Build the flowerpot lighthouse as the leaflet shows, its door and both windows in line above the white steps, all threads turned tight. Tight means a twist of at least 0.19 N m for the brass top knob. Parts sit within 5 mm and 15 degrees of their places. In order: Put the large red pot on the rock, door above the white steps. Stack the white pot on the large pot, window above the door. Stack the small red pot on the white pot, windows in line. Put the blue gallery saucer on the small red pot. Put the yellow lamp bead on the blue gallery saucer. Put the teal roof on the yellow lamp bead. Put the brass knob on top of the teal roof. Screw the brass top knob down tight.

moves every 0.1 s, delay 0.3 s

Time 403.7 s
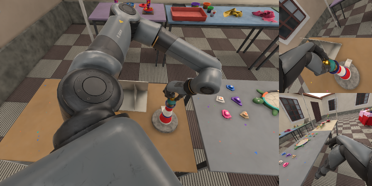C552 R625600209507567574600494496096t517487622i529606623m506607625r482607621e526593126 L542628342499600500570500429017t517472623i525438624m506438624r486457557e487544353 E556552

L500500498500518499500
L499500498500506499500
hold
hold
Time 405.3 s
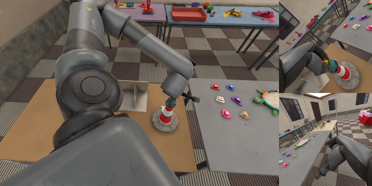C552 R625600209507567574600494496096t517487622i529606623m506607625r482607621e526593127 L542629341500600500457500410016t516471623i525439624m506438624r486457556e462534351 E556552

L500501500499525500500t505463483
L500501500500515500500
L500501500500507500500
hold
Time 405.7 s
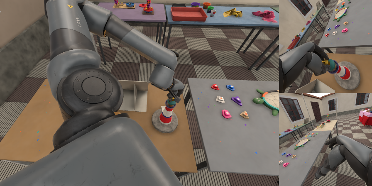C552 R625600209507567574600494496096t517487622i529606623m506607625r482607621e526593127 L542629341500600500417500444015t516470623i525439624m506438624r486457556e450530346 E556552

hold
L500501500500498500500t504471489i499516494m500515493
L500501500500495500500t501490497i500505498m500505498
L500500500499488501500t500501500i500499500m500499500
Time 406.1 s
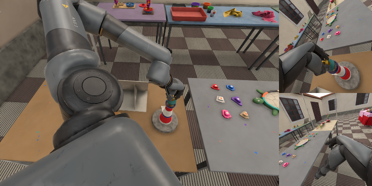C552 R625600209507567574600494496096t517487622i529606623m506607625r482607621e526593127 L542629341500600500410500456015t516471623i525439624m506438624r486457556e448530345 E556552

L500500500499481501500t500501500i500499500m500499500
L500500500500470500500t500501500i500499500m500499500
L500500500500461500500t501501500i500498500m500499500e531505513
L501500501500458500500t501505500i501494500m500496500r500501502
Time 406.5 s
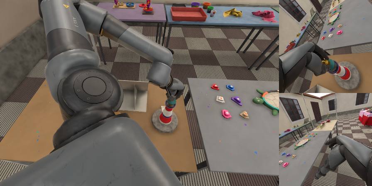C552 R625600209507567574600494496096t517487622i529606623m506607625r482607621e526593127 L542629341500600500415500448018t516472623i525438625m506437625r486457556e449530345 E556552

L501499501500458500500t501504500i501494500m500495499r500502506
L500499501500458500500t500502500m500496499r500503506
L500500501500458501500i500499500m500499500r500502507
L500500500500458501500r500501505
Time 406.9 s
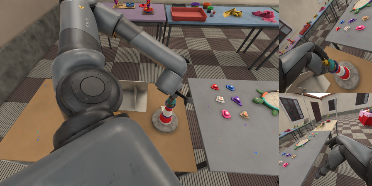C552 R625601209507567574600494496096t517487622i529606623m506607625r482607621e526593127 L542629341500600499453499412024t516474623i525434625m506434625r486457556e460533350 E556552

L500500500500459501500e534512502
L500500500500463500500r500500502
L500499500500470500500
L500500500500483501500
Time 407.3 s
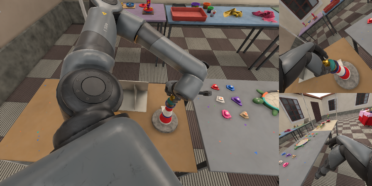C552 R625601209507567574600494496096t517487622i529606623m506607625r482607621e526593126 L542629341500600500515499401030t517477623i526430625m506430625r487460565e476539353 E556552

hold
hold
hold
L500500501500500499500t500496501i500505500m500505500
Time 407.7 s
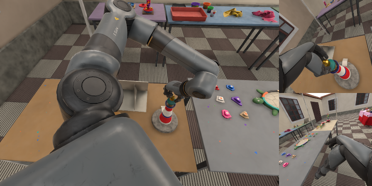C552 R625601209507567574600494496096t517487622i529606623m506607625r482607621e526593126 L542628341500600500556500417029t517477623i526431625m506431625r487460567e484543353 E556552

L499500501
Lt500496500i500505500m500505500
Lt500494500i499505500m500505500
Lt500499500i500505500m500505500
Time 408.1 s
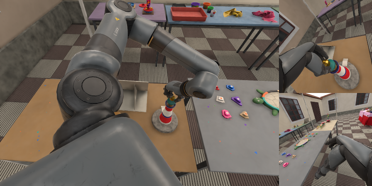C552 R625600209507567574600494496096t517487622i529606623m506607625r482607621e526593127 L542628342500600500557500418025t517475624i525433625m506433625r487460567e485543353 E556552

Lt500498499i500501499m500501499
L500500500t502483494i499507497m500507496r500500499
Lt504468487i499514494m500513493r500500497
Lt505460481i498519492m500518491
Lm500518491r500500497
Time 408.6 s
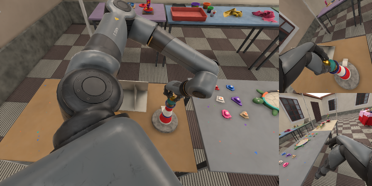C552 R625600209507567574600494496096t517487622i529606623m506607625r482607621e526593126 L542628342500600500557500418020t516474624i525437625m506437625r487460567e484542353 E556552

Lt505462483r500500497
Lr500500497
L499499501499501500500t506462482r500500497
L500499501500505500500
